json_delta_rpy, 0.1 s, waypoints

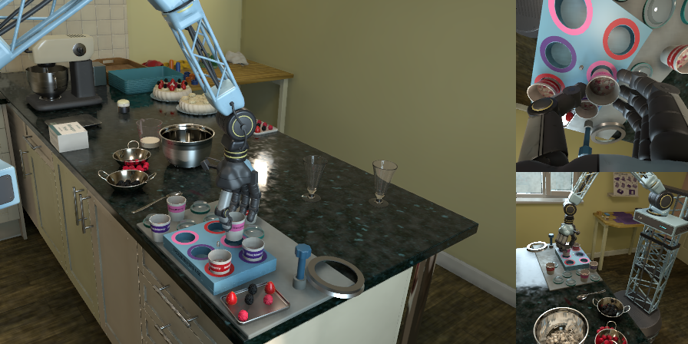R 672 -259 128, 3 0 -100, 99 17 3, 52, tips 0 -37 176, 30 33 178, 0 38 178, -30 33 178. Camera -228 -998 782, 73 55 -41, 61 -79 5

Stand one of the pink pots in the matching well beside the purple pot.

{"arm": {"position": {"x": 0.6, "y": -0.6, "z": -6.3}, "rotation": {"roll": 0.1, "pitch": 0.0, "yaw": 0.0}, "grip": 0.25, "thumb": {"thumb_x": 0.0, "thumb_y": 2.0, "thumb_z": -0.9}, "index": {"index_x": 0.0, "index_y": 0.6, "index_z": -0.1}, "middle": {"middle_x": 0.0, "middle_y": -5.0, "middle_z": -1.0}, "ring": {"ring_x": 0.0, "ring_y": 0.6, "ring_z": -0.1}}}
